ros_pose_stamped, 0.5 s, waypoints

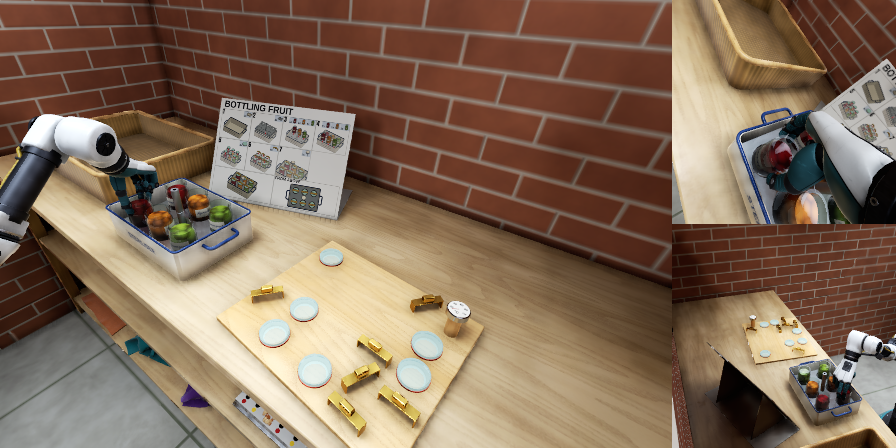R 653 -175 96, -1 0 -100, 95 30 -1, 58, tips 15 10 125, 24 83 126, 6 83 126, -10 41 63, -21 39 59. Base. Camera 112 -816 525, 80 20 -56, 27 -96 4
pose: {position: {x: 0.6531, y: -0.1748, z: 0.0960}, orientation: {x: -0.591, y: -0.807, z: 0.001, w: 0.003}}
gripper: {position: 0.0577}
thumb: {thumb_x: 0.0154, thumb_y: 0.0103, thumb_z: 0.1246}
index: {index_x: 0.0243, index_y: 0.0830, index_z: 0.1256}
middle: {middle_x: 0.0065, middle_y: 0.0830, middle_z: 0.1255}
ring: {ring_x: -0.0102, ring_y: 0.0408, ring_z: 0.0635}
little: {little_x: -0.0213, little_y: 0.0391, little_z: 0.0588}
base: {forward: 0.0000, left: 0.0000, turn_left: 0.000}

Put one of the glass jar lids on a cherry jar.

pose: {position: {x: 0.6489, y: -0.1857, z: 0.1343}, orientation: {x: -0.591, y: -0.807, z: 0.001, w: 0.003}}
gripper: {position: 0.0678}
thumb: {thumb_x: 0.0154, thumb_y: 0.0052, thumb_z: 0.1246}
index: {index_x: 0.0241, index_y: 0.0880, index_z: 0.1256}
middle: {middle_x: 0.0065, middle_y: 0.0881, middle_z: 0.1255}
ring: {ring_x: -0.0102, ring_y: 0.0406, ring_z: 0.0649}
little: {little_x: -0.0206, little_y: 0.0389, little_z: 0.0592}
base: {forward: 0.0000, left: -0.0001, turn_left: 0.000}
